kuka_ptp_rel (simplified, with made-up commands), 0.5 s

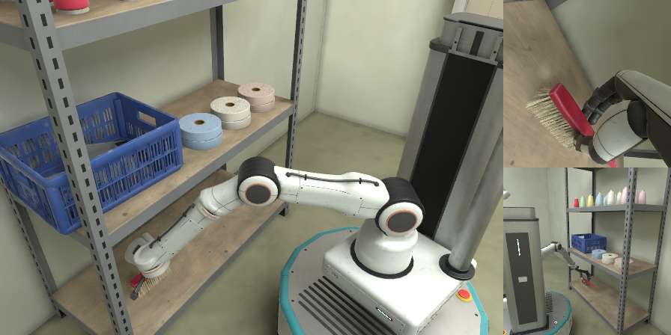R joints 41 73 66 -89 54 68, 482 -597 204, -48 -19 -86, 28 -96 6, 30, tips 22 41 176, 30 92 178, 6 93 178, -18 87 173, -39 90 155. Torso joints 60. Camera 852 365 1294, -54 -63 -56, -77 64 2

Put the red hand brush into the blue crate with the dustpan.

PTP_REL {A1 -0.49, A2 -7.38, A3 11.27, A4 -5.81, A5 -5.36, A6 5.59}
GRIP(15.3)
